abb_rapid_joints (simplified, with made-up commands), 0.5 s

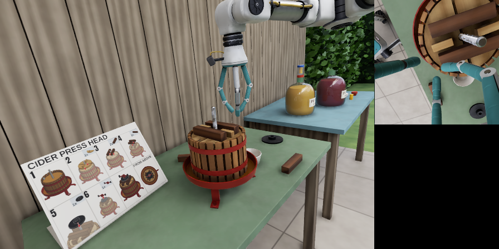R joints 66 64 -68 120 79 -95 124, 501 -317 311, 2 -2 -100, 34 -94 3, 33, tips 0 -38 200, 13 8 200, -13 8 200. Torso joints 478. Base. Camera 313 338 493, 49 -82 -30, -87 -47 -14
MoveAbsJ [65.8,64.1,-68.5,120.5,78.7,-95.2,123.9], v10, fine, tool0;
g_MoveTo 33.2;
Set_thumb [0.0,-38.3,199.8];
Set_index [13.5,7.9,199.6];
Set_middle [-13.0,7.7,199.6];
Set_torso [478.3];
Set_base [0.0,0.0,0.0];

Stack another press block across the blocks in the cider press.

MoveAbsJ [55.2,82.0,-73.4,124.7,76.1,-77.6,89.3], v300, fine, tool0;
g_MoveTo 33.1;
Set_thumb [0.0,-38.2,199.8];
Set_index [13.4,7.8,199.6];
Set_middle [-13.0,7.1,199.3];
Set_base [-0.1,0.0,0.0];
